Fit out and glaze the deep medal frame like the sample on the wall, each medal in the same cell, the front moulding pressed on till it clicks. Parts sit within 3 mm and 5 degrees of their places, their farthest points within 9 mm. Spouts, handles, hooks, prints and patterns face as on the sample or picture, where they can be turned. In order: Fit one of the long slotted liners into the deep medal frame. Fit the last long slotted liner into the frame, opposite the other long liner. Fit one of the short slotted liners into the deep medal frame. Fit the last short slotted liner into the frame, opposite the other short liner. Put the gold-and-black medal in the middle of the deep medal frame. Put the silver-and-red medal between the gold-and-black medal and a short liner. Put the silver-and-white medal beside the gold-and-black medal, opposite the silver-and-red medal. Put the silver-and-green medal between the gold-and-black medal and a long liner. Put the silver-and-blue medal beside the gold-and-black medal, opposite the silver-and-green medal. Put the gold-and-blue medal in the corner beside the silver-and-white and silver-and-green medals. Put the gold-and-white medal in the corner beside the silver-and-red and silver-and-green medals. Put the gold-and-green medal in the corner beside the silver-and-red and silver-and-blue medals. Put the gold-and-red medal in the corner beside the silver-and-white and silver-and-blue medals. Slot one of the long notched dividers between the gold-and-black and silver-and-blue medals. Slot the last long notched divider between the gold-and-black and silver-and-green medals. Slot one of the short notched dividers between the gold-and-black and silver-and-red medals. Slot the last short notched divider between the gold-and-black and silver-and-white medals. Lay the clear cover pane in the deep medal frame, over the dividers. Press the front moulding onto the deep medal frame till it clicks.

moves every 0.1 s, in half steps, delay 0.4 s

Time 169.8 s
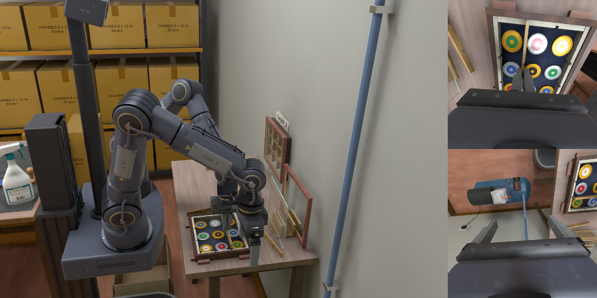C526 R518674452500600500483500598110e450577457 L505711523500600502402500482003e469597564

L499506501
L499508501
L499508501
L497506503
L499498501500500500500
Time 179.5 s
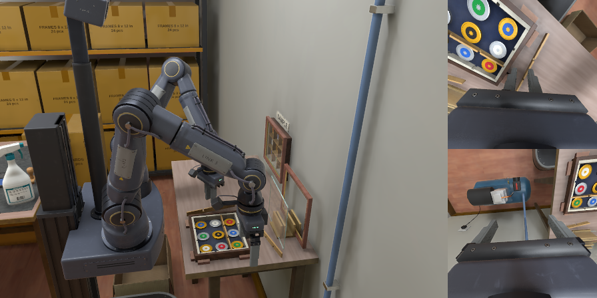C526 R518674452500600500483500598110e450577457 L489705561500600500441500580022e457588600

hold
hold
hold
L499510499
L499522499
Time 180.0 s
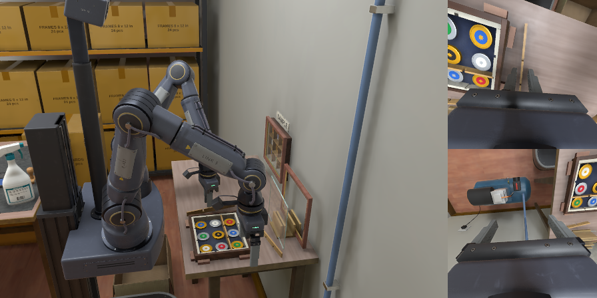C526 R518674452500600500483500598110e450577457 L487712565500600500465500594022e460591604

L499530499
L499528501
L499516501
L499506501
hold
L497500500501500499477
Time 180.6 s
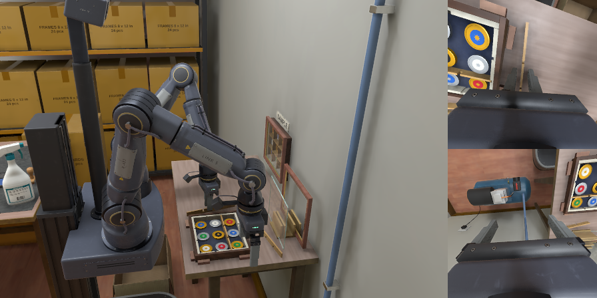C526 R518674452500600500483500598110e450577457 L487717564500600500465500594022e463593602

L497498500
hold
L499498501
hold
hold
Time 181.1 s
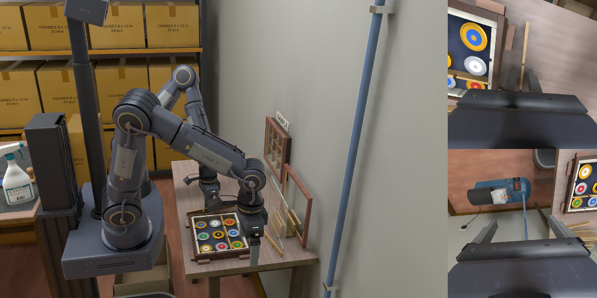C526 R518674452500600500483500598110e450577457 L487719564500600500465500594022e465595601

hold
hold
L499484501
L499468501
L499452501500496500500
L499444499499488501500e463478522
